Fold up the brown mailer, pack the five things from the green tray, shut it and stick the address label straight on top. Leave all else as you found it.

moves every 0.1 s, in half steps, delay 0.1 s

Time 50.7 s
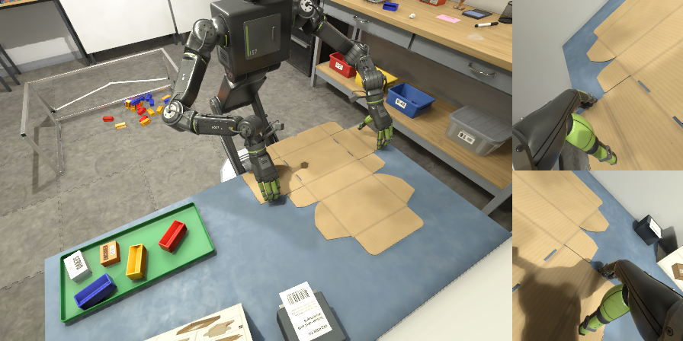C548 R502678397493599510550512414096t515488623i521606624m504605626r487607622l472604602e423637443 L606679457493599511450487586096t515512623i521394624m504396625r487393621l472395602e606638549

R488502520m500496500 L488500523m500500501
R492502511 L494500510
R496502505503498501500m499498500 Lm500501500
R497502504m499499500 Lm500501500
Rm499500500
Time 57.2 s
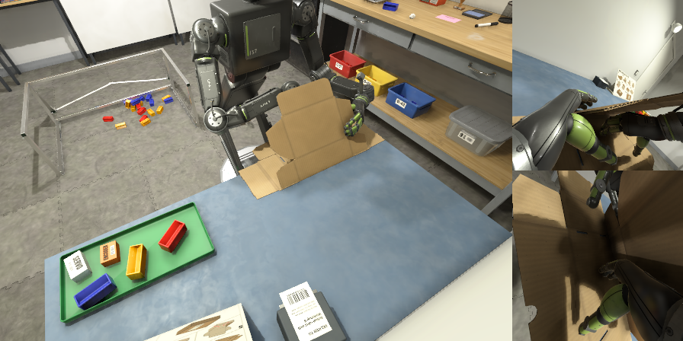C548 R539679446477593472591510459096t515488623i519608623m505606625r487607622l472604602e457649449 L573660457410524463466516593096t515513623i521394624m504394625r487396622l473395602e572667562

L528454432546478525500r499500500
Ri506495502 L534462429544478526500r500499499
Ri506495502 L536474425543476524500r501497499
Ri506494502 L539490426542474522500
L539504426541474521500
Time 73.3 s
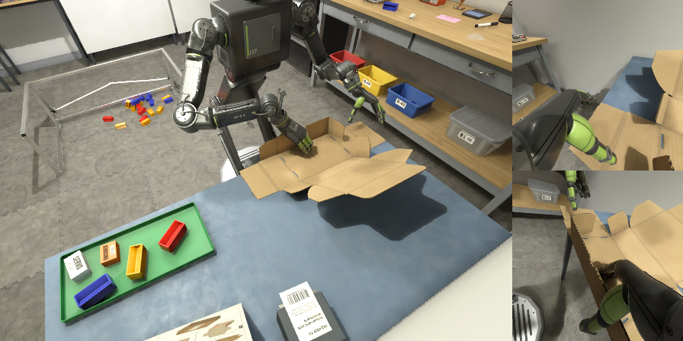C548 R530678448499598520594508468096t515492623i521605624m504607625r488607622l472604602e433639442 L604670470492583444403506523096t515512623i521394624m504394625r488393621l472397603e577664572

Rt500500501 L498498501
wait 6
Rt501500500m499492503
hold
hold
hold
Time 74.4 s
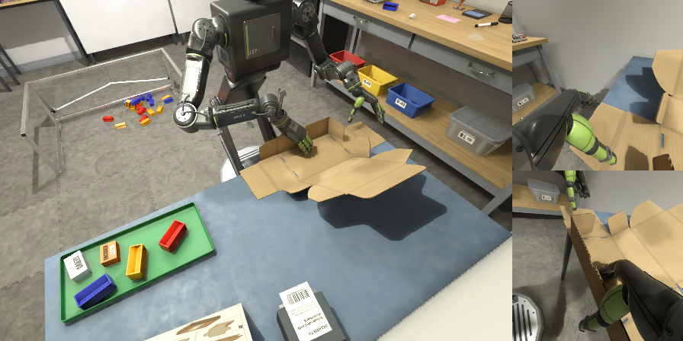C548 R530678448499598520594508468096t516492624i521605624m504606626r488607622l472604602e433639442 L603670470492583444403506523096t515512623i521394624m504394625r488393621l472397603e577664572

Rt499500500m498492502
hold
hold
hold
Rt499501500m498492501
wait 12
Rm499492503
hold
hold
hold
Rt500500499
hold
L493498508495504512500
Rm498493502 L482492529483510539500
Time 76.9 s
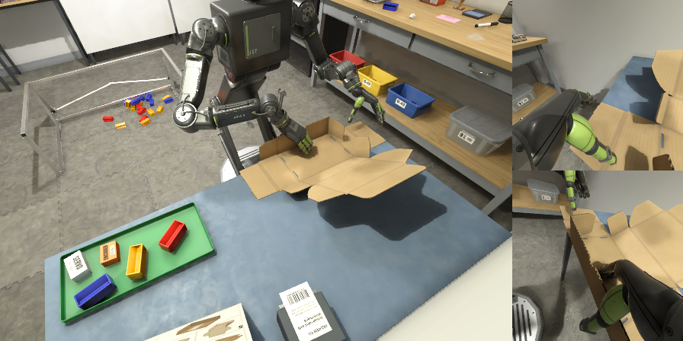C548 R530678448499598520594508467096t516492623i521605624m504606626r488607622l472604602e433639442 L603670470491582444403505523096t515512623i521394624m504394625r488393621l472397603e577664572

Rt500500501m498493501 L472488545472516561500
L467486552470518569500
L462488560471516567500
L456494570472514561500
L450512576479506548500
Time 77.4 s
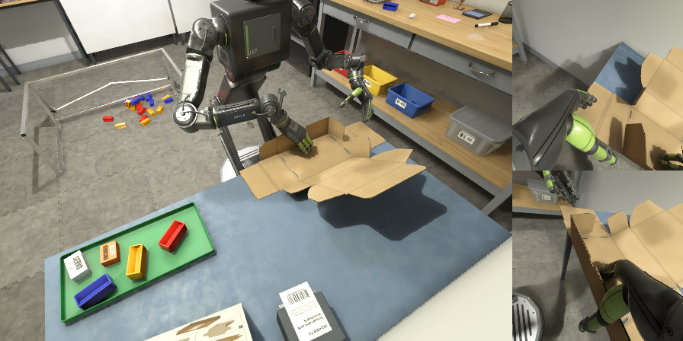C548 R530678448499598520594508467096t516492623i521605624m504607625r488607622l472604602e433639442 L593666483446549432416462540096t515512623i521394624m504394625r488393621l472397603e574661591

L449538569491490530500
L453566547503472519500
Rt499500500m498492502 L466590512511456517500
L479584482510456515500
L493544467507476508500
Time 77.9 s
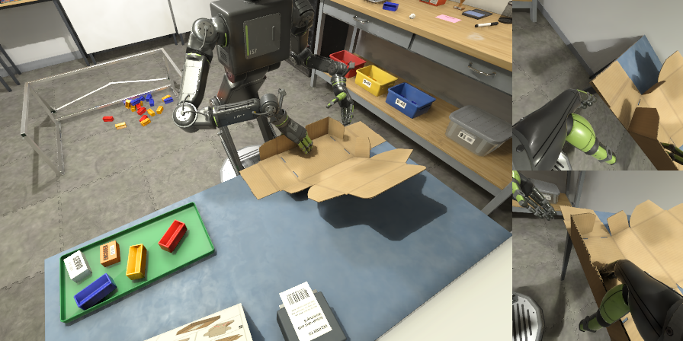C548 R530678448499598520594508467096t516492623i521605624m504607625r488607622l472604602e433639442 L583681495453533418421444523096t515512623i521394624m504394625r488393621l472397603e548661605

L503508464
L508496466
L508484473502502499500
Rm499491502 L509460488501508497500
L511442496499520494500
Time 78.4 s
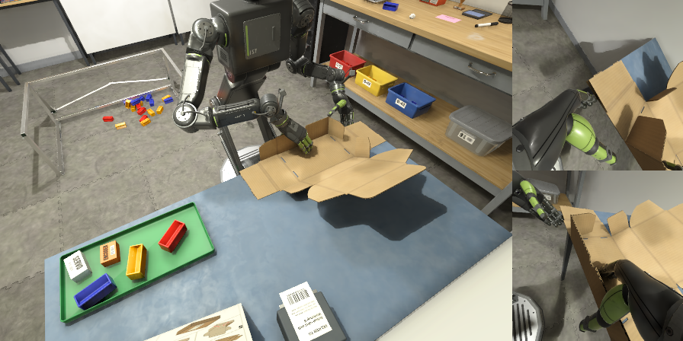C548 R530678448499598520594508468096t516492623i521605624m504607625r488607622l472604602e433639442 L584682487456534417421442518096t515512623i519394624m504394625r488393621l472397603e544667595

L518432492496532489500i503501501
L520432482494540485500
L517434472493544483500
L510442472492548482500i505499500
L504448470491550480500i505499500
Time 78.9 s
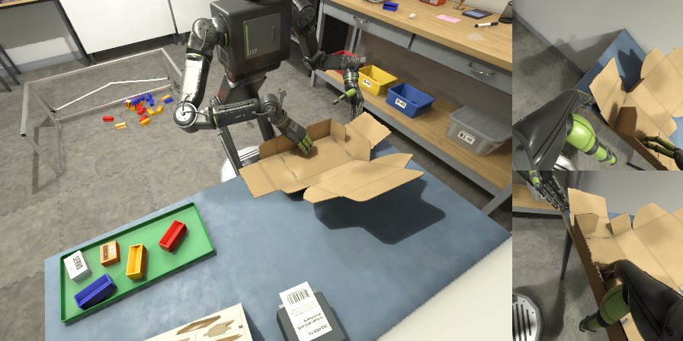C548 R530678448499598520594508467096t516492623i521605624m502606625r488607622l472604602e433639442 L587666484436538434425451544096t515512623i519395624m504394625r488393621l472397603e566662594

Rm501492503 L504456470491552480500i504499500
Rm502492503 L504462470491552480500i502500500
L510472465489550483500e558482436
Rm502492502 L524488452484546488500i501501500
L532500443480540493500
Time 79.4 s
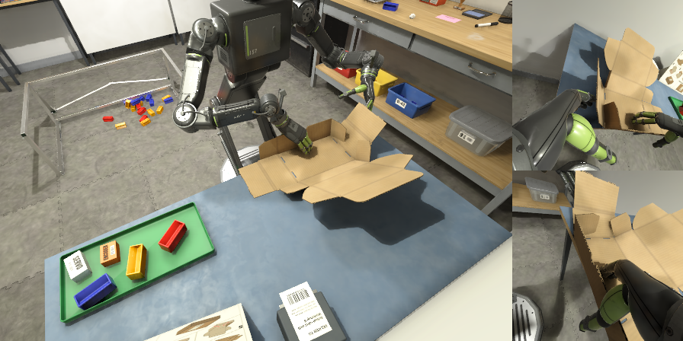C548 R530678448499598519594508467096t516492623i521605624m503606626r488607622l472604602e433639442 L588657477418546465448468579096t515513623i523394624m504394625r488393621l472397603e588655582

Rm502492502 L536504441479538496500i500501500
L530508442482528496500i500499500
Rm502493502 L518518442487510501500
L507526443491496505500i500499499
L505528443493492508500i499500499
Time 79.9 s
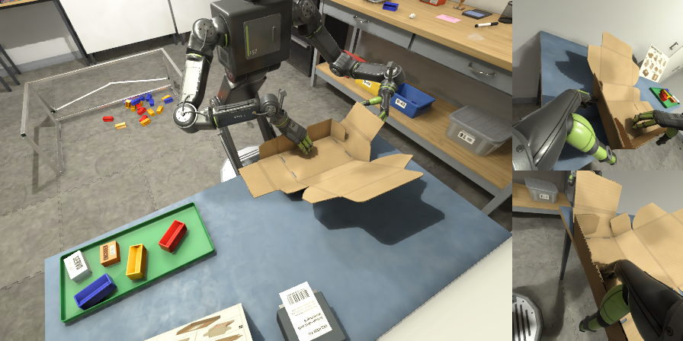C548 R530678447499598519594508466096t516492623i521605624m504605626r488607622l472604602e433639442 L596661461412543478468482593096t515513623i522394624m504394625r488393621l472397603e594654560

L513524440491490509500t500507496i499486493m500488493r500488493l500488491
L527518437488488511500t500511494i500483492
Rm502494502 L535510435485486515500i500485492
L532508439488482516500t500506496i500498498m500498499
Rm502494501 L522508453493482513500t500503498i500503501
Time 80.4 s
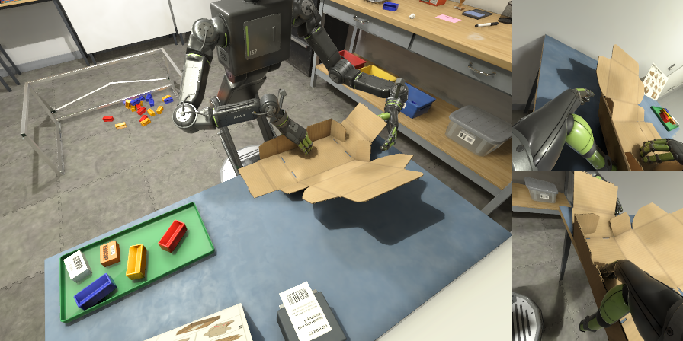C548 R530678447499598519594508466096t516492623i521605624m504606626r488607622l472604602e433639442 L602665444411529465460488591096t514523617i521378615m504382618r488382615l473387596e590654544

L508504477497488506500t501501498i500504501
Lt502500499i500502501
Rm501494502 Lt503500500
Lt504501500
Lt505501500
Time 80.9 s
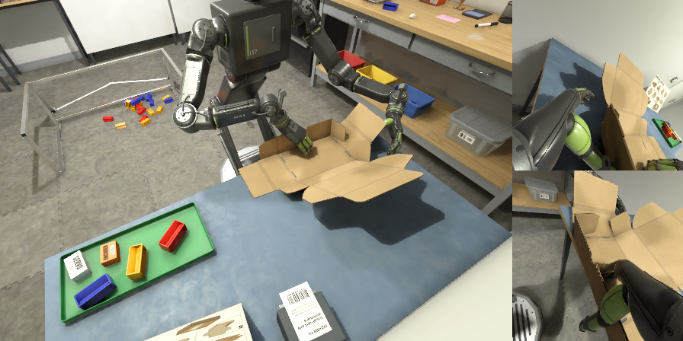C548 R530678447499598520594508466096t516492623i521605624m504606625r488607622l472604602e433639442 L604666439412524459455488588096t514524615i521382617m504382618r488381615l472387596e588654539

hold
L499496503
hold
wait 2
Lt502500501
Lt502499501
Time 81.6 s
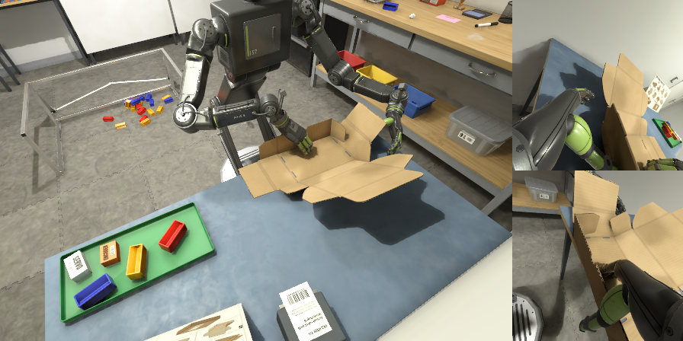C548 R530678447499598520594508466096t516492623i521605624m504606625r488607622l472604602e433639442 L605666439412524458455488588096t517525615i521382617m504382618r488381615l472386595e588654540

Rm501494503 Lt500499501
Lt499499500
Lt499499500
Lt499499500
hold
Lt499500500
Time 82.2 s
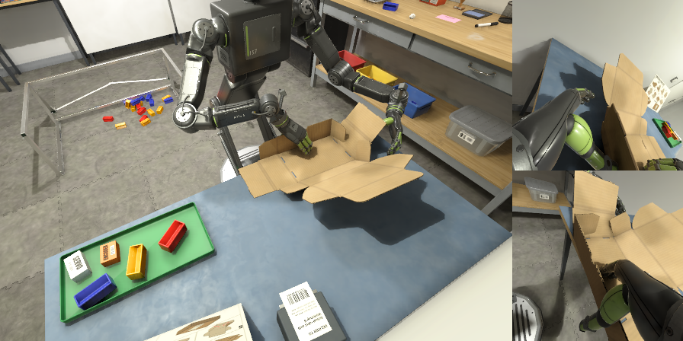C548 R530678447499598520594508466096t516492623i521605624m504606626r488607622l472604602e432639442 L604666440412524459455488588096t515524616i521382617m504382618r488381615l472386595e589654540

hold
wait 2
Rm501495501 Lt501500500
L499498503 B500501498
R491518509505496509500 L498498508500498500500 B501504495
R491516512505494509500 L497498515500496500500 B503507491
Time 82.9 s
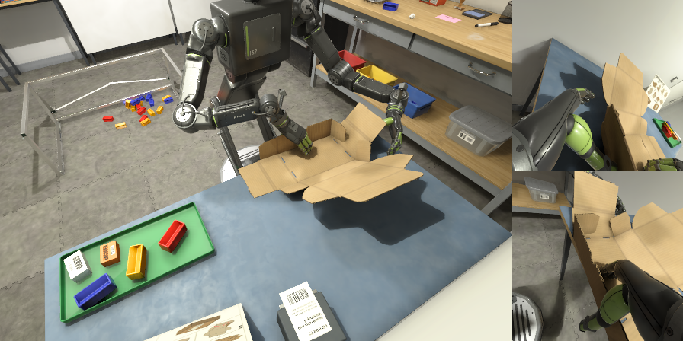C548 R530678447499598520594508466096t516492623i521605624m504606625r488607622l472604602e432639442 L604666439412524459455488588096t514524616i521382617m504382618r488381615l472386595e589654540

R492516514505492509500 L500500521500494500500 B504509487
R493516513507490508500 L501500522500492500500 B505511484
R492516514507490508500 L497498524500492500500t502500500 B505512484
R492516514505492509500 L497498524501494502500 B505512484
R492516514505492509500t500501500 L498498522500496500500 B505511486
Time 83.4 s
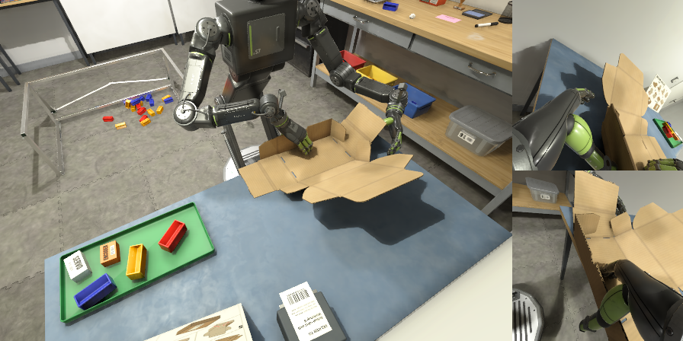C548 R530678447499598520594508467096t516491623i521605624m504606625r488607622l472604602e433639445 L605666440413525458454488588096t514524616i521382617m504382618r488381615l472386595e592657543

R492516514 L498498517500496500500 B504509489
L499498510 B502505493
hold
R491516509506496506500m501498502
hold
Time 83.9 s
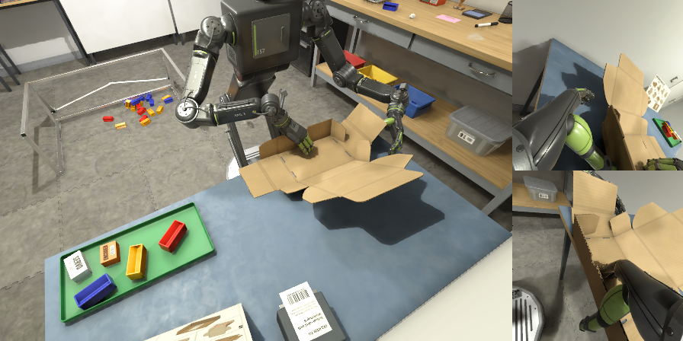C548 R531678447498598519594508466096t516492623i521605624m504604625r488607622l472604602e433639448 L605666440412524459455487588096t515524616i521382617m504382618r488381615l472386595e596659544

Rm502498502 Lt502501500
L498498501
hold
Rm502498502
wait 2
R498498501500500500500 Lt501500500
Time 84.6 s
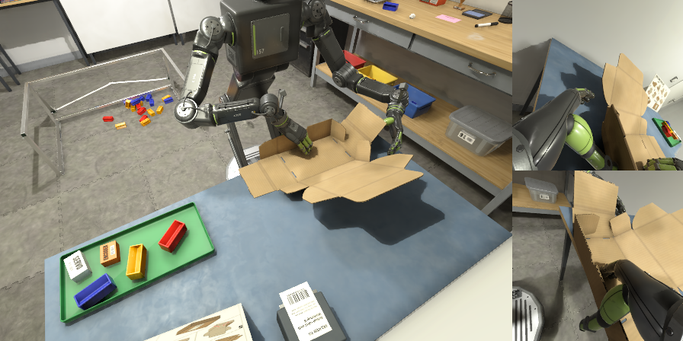C548 R530678447499598519594508466096t516492623i521605624m504605626r488607622l472604602e433639448 L605666440412524459455487589096t516524616i521382617m504382618r488381615l472386595e595659544

Rm502499502
R501500502
R499500503m500501499
hold
Rm499502498 Lt500499500
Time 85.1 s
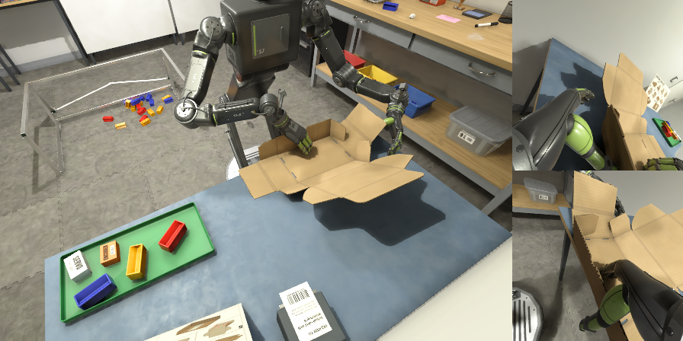C548 R530678447500598519594507466096t516492623i521605624m505605627r488607622l472604602e432639448 L605666440412524459455487589096t516524616i521382617m504382618r488381615l472386595e595659544

hold
hold
Lt501500500
Lt501501500
Lt502501500
hold
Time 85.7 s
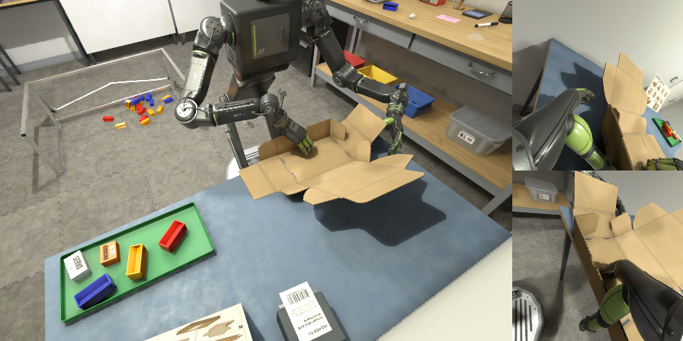C548 R530678447499598519594508466096t516492623i521605624m504606625r488607622l472604602e433639448 L605666440412524459455487588096t515524616i521382617m504382618r488381615l472386595e595659544

hold
hold
Rm499501500
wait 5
Lt501500500
Rm501500501
hold
Rm501500500
Rt499500500 Lt501500500
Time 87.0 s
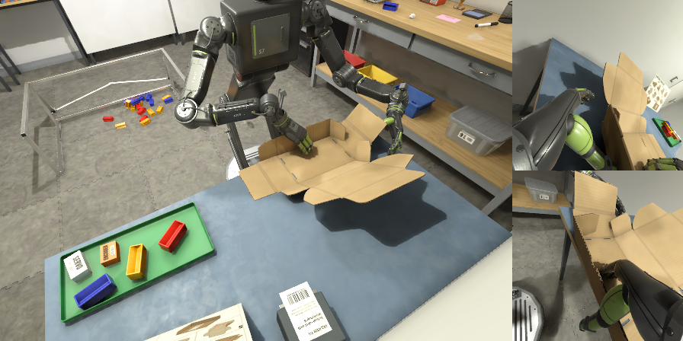C548 R530678447499598519594508466096t515492623i521605624m504607625r488607622l472604602e432639448 L605666440412524459455487588096t515524616i521382617m504382618r488381615l472386595e595659544

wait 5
R496500497500492500500m500499500 L501498481499502503500
R497500495500484500500 L502500462498504505500t500501500
R495498491500482500500t501500500 L502500453498506505500
R495498491500482500500 L502498453501506506500t501500500
R493498492500480500500 L496496456503508510500
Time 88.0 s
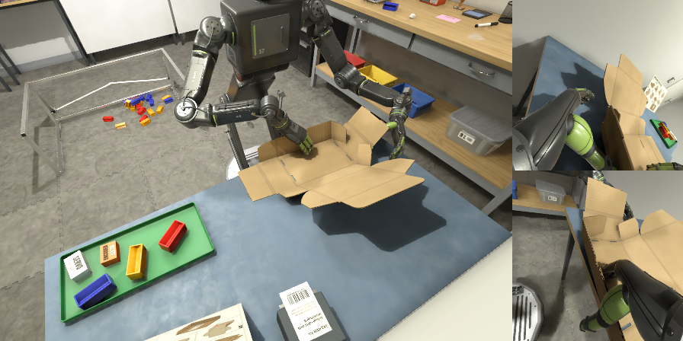C548 R530678446497598519596507475096t515492623i521605624m504606625r488607622l472604602e433638447 L606667433410521461458487590096t515525616i521382617m504382618r488381615l472386595e596656536

R494498494501482502500 L487494459505512513500
R496498497501490502500 L474490466506514515500
R498500501500496500500 L466488471508514514500
Rt499500500 L460488477507510512500
Rm500501500 L459488484506506510500
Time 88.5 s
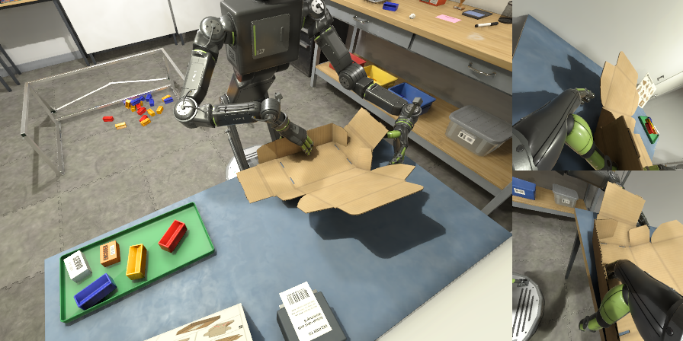C548 R529678444495598518599508486096t516492623i520606624m504606625r488607622l472604602e433636446 L601665423404511473471478593096t515524616i521382617m504382618r488381615l472386595e597647520

L460486502497506504500
Ri502500500 L462484519487506498500
Rt499500500 L466484530485504494500
L469488535488502495500
L470490537492500498500
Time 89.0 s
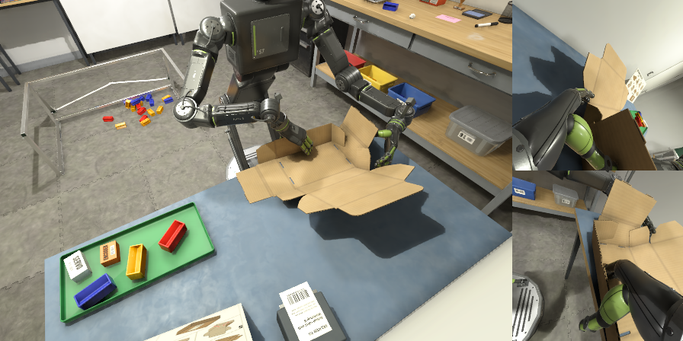C548 R529678445495598518599508486096t516492623i521605625m504607625r488607622l472604602e433636446 L591661424403508478477482596096t515524616i521382617m504382618r488381615l472386595e593652522

R500498500 L469492538
L470494537502498503500
Ri500502499 L471498539508498507500
Rt499500500i499502499 L475504537518496513500t501499500
L478508535525494516500
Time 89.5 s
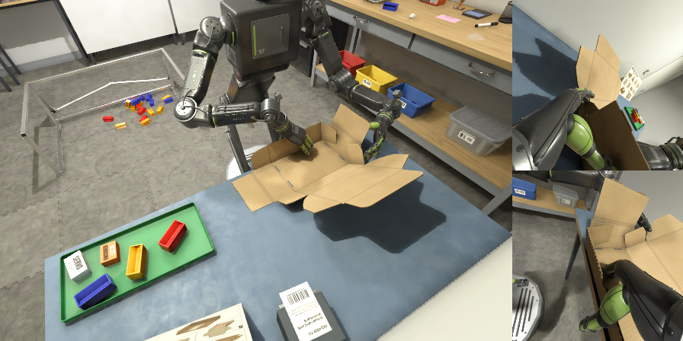C548 R529678444495598518599508486096t516492623i522603625m504607625r488607622l472604602e433636446 L584660434403507477476483596096t515524616i521382617m505381618r488381615l472386595e589661535

L485508522520498512500
Lm497503501
L497508502505502502500m494505502
Lt500500501m492506502
Rm499500500 Lm492507503
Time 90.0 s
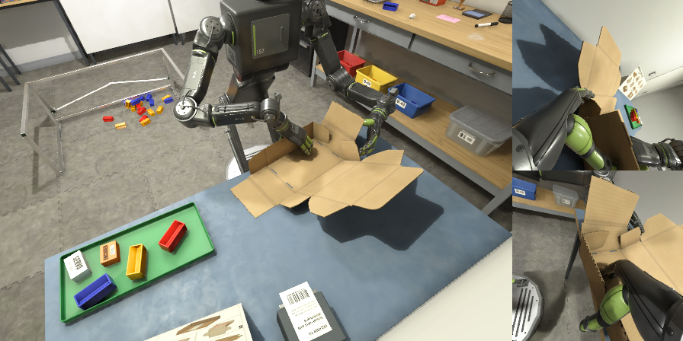C548 R529678444495598518599508486096t515492623i521602625m504606625r488607622l472604602e433636446 L581660438403502474475471592096t516524616i522382617m510378617r488381615l472386595e588663541

Lm491508503
Lm491508503
Lt501499500m492509503
Rt500501500 Lm492509503
Rm500501500 Lm491509502
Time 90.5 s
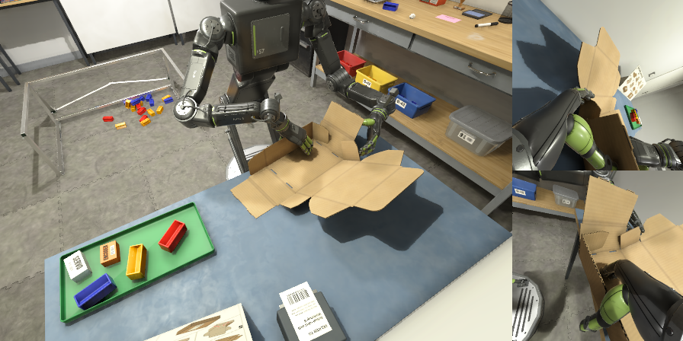C548 R529678444495598518599508486096t515492623i521602625m504606625r488607622l472604602e433636446 L581660438403502474475472593096t515524617i521382617m508380618r488381615l472386595e588663541

Lm491508502
Rt500499500 Lm490508502
Lm491506502
Lm494504501
Rt501501500 Lm495503501
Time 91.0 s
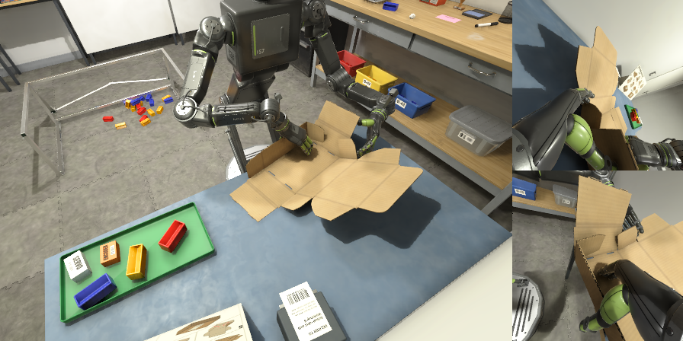C548 R529678444495598518599508486096t515491623i521602625m504607625r488607622l472604602e433636446 L581661438403502474475471592096t515524616i521382617m502385619r488381615l472386595e588663541

hold
Lm496503500
Lm496502500
Rt499501500 Lm497502500
hold
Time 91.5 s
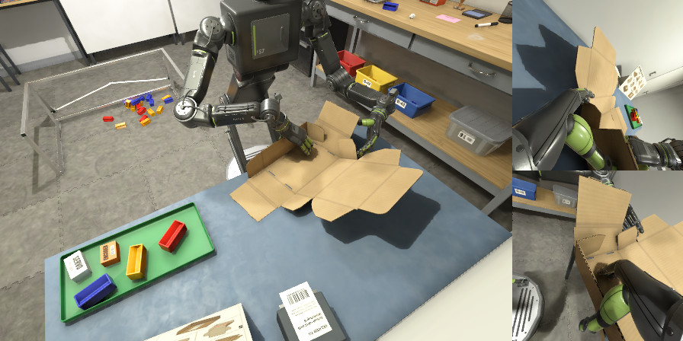C548 R529678444495598518599508486096t516492623i521602625m504607625r488607622l472604602e433636446 L581661438403502475475471592096t515524617i521382617m502384618r488381615l472386595e588663541

Lm498502501
Rt500501501
Lm498502501
Lm498502501
Rt500501500 Lm499502501
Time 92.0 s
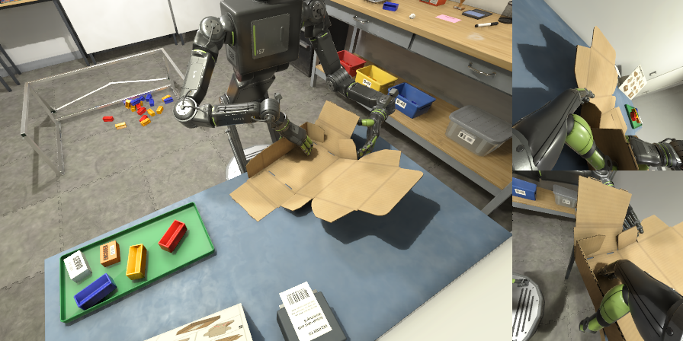C548 R529678444495598518599508486096t516491623i521602625m504607625r488607622l472604602e433636446 L581661439403502475475470592096t515524617i521382617m502383618r488381615l472386595e588663541

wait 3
Lt499500500
hold
Lm499502501
Rt499500500
hold
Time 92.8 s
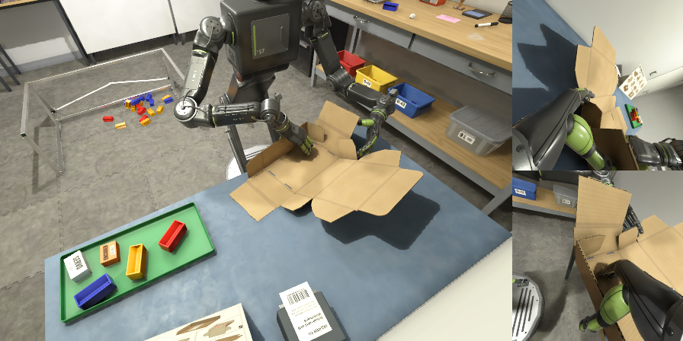C548 R529678444495598518599508486096t516492623i521602625m504607625r488607622l472604602e433636446 L581661439403502475475470592096t515524617i521382617m504383619r488381615l472386595e588663541

Lt500501500
Lm498501501
hold
Lm498501500
Lt500499500
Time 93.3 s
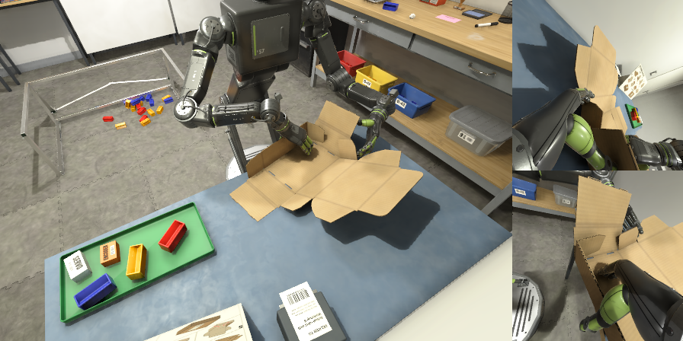C548 R529678444495598518599508486096t515492623i521602625m504607625r488607622l472604602e433636446 L581661439403502475476470592096t514525617i521382617m504382619r488381615l472386595e588663541

hold
Lt501499500
hold
Rt501500500
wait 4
Rt499500500
hold
hold
hold
Lm498502500
Lt501500500
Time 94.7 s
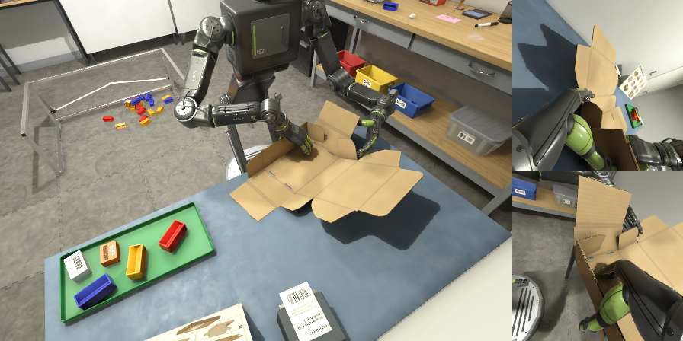C548 R529678444495598518599508486096t516491623i521603625m504607625r488607622l472604602e433636446 L581661439403502475476470592096t515524616i521382617m504382618r488381615l472386595e588663541

hold
hold
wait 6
R499494503 Lt501501499m498502501
R497488499500498500500
R481488483501494502500
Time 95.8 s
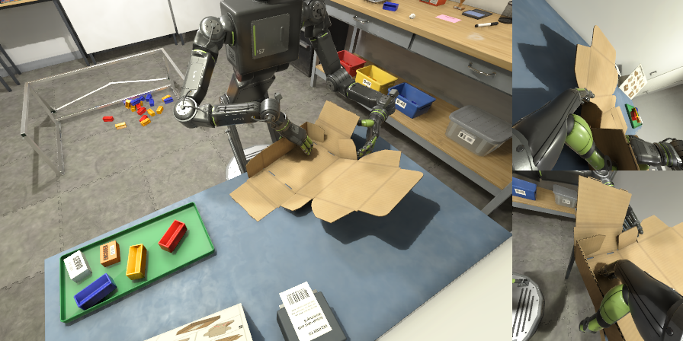C548 R529678445495598518599508486096t516491623i521603625m504607625r488607622l472604602e433636446 L581661438403502475476470592096t515524616i521382617m504382618r488381615l472386595e588663541

R461492467502488503500 Lt502500500m499501501
R452496458502484503500 Lt501500501
R452496458502484503500
R452496458502486503500t499499500m500499500 Lt500499501m501499500
R455496461502486503500t500497500 Lt500499500
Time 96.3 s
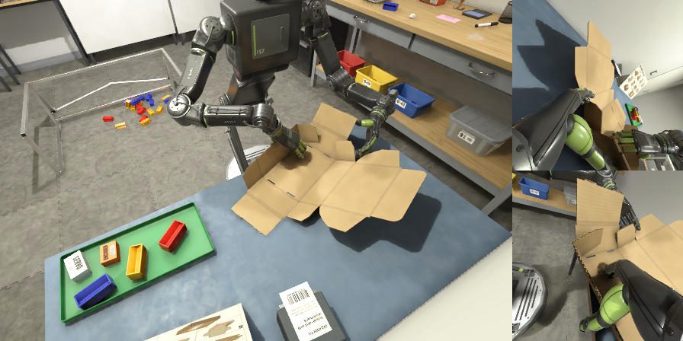C548 R520676436490598519599510497096t516492623i521604625m504607625r488607622l472604602e428632445 L581661438403502475476469592096t516525616i521382617m502383619r488381615l472386595e588663541

R473504476t500496500 Lt499499500m501499499
R492512493
R499516503
R499514503 L501496502498498501500
L504492503492486498500
